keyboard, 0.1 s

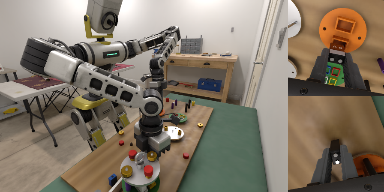R 15 369 362, 0 100 0, 63 0 -77, 16. L 79 330 748, 7 99 -15, 54 9 84, 25. Base. Camera 424, -1 36 93, 100 2 0

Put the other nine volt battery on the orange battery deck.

R> x16 L> f1 w1 x25
